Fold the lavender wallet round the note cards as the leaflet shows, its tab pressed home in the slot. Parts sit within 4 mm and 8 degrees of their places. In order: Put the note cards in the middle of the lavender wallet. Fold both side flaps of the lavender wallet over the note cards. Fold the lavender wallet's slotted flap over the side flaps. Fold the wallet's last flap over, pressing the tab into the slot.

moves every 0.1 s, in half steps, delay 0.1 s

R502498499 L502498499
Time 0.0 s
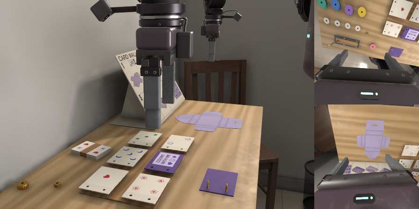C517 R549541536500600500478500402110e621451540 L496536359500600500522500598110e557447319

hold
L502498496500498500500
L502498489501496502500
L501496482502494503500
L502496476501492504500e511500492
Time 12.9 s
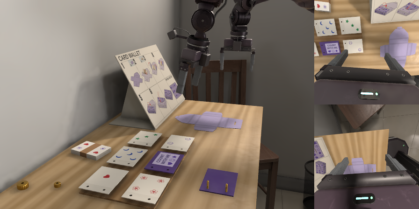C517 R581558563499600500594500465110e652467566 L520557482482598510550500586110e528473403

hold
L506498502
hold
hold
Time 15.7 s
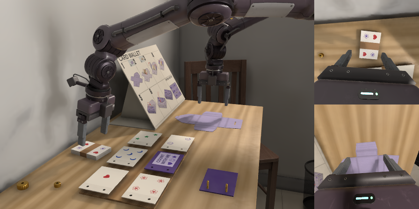C517 R553588542500600500594500465098e621487549 L447587453482598511550500587088e523491413

hold
hold
R504498500 L506496500
L508494501
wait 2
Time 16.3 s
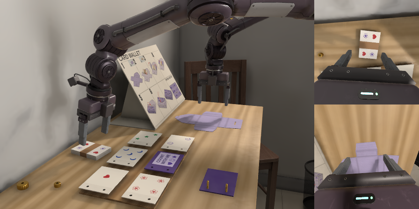C517 R553588541500600500594500465098e621487549 L448586453482598511550500587088e523491413

R504498501
R504502501 L503498499
R502526501
R503552499
R503554499
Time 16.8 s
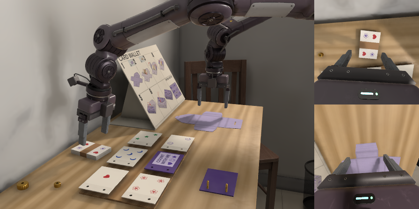C517 R553592542500600500594500465098e621489549 L448586453482598511550500587088e523491413

R503542499
R504522500
R504506500
hold
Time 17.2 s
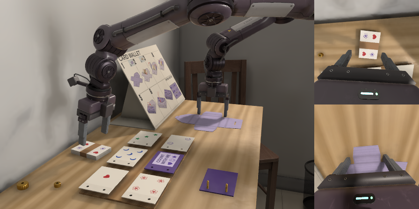C517 R553600542500600500594500465098e619495547 L448586453482598511550500587088e523491413

hold
R504500500500500500481
hold
hold
hold
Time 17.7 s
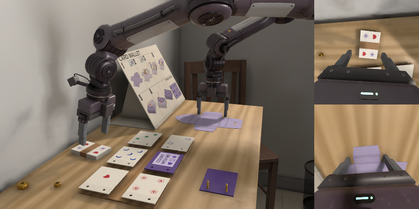C517 R553600542500600500594500465092e619495547 L448586453482598511550500587088e523491413

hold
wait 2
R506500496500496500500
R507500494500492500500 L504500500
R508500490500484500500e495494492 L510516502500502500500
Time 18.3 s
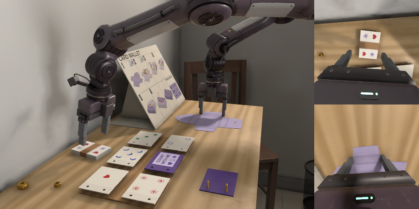C517 R553600541500600500594500466081e619495547 L448586453482598511550500587088e523491413

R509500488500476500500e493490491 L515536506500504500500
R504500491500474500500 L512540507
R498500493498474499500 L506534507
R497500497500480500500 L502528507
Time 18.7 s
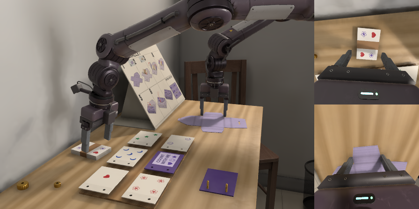C517 R553600540500600500598500481081e619493547 L449593454483598511552500586088e523494414

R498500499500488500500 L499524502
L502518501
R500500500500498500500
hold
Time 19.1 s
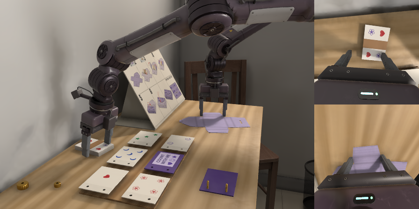C517 R553600539500600500600500491081e617492545 L449596455483598513552498586087e523497417

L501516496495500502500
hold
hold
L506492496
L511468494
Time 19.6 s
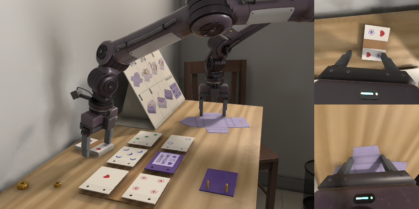C517 R553600539500600500600500492081e617493545 L449596455483598513552497585087e523497417

L512448492
L514442490
L510462495
L507486498
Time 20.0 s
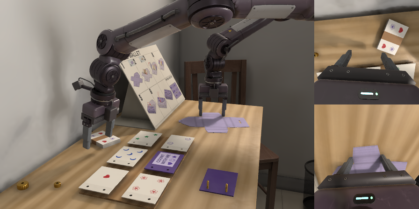C517 R552600539500600500600500492081e618492545 L451588454482598511552500586088e524492410

hold
L502498501
hold
L506498502
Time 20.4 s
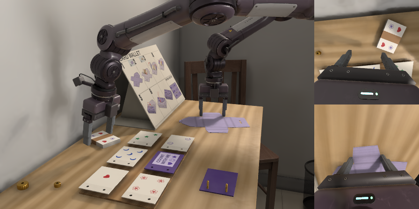C517 R552600539500600500600500492081e618492546 L451587454482598511552500586088e524491410

L507498509500504500500
L507498520500508500500
L512498541500516500500
L516498560500522500500
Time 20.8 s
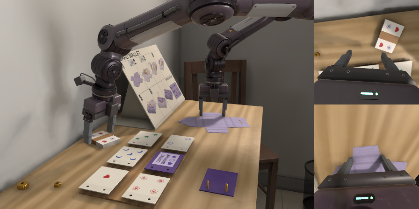C517 R552600539500600500600500492081e618492546 L451587456483598511554500584088e524491411

L516498566499524502500
L517498562499524502500
L515498544500518500500
L510496525500510500500
